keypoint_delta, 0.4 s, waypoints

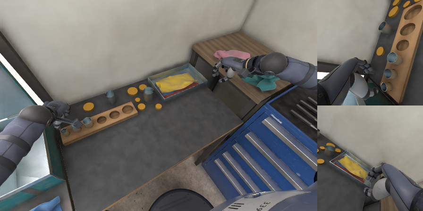R 311 452 521, -11 98 18, -50 -21 84, 23, tips 15 28 125, 24 66 126, 6 65 125, -10 40 66, -21 39 60. L -363 571 330, -33 94 0, 0 0 -100, 53, tips 15 -13 124, 24 -80 125, 6 -81 126, -10 -40 66, -21 -39 59. Base. Camera 665, 6 80 60, 100 -8 0

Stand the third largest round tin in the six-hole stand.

R500500500502501497497499505t500499500i500500500m500500500r500500500l500500500 L481515560436476532476476535t500500500i500500500m500500500r500500500l500500500 B500500500
